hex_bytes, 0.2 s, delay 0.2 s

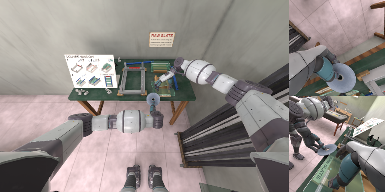R 174 678 573, 0 98 -20, -99 -3 -11, 89, tips 24 1 153, 34 111 155, 10 111 153. L 76 741 452, 2 8 100, -9 -99 8, 1, tips 14 -44 153, 35 -66 154, 8 -64 153. Base. Head 0 54. Camera 727, 0 81 58, 100 0 0

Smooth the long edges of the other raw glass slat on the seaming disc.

8008008008008008004818008008008008008008008008006937EA7FF7EC8177EFFFF800800800800800800800800800800800800800800
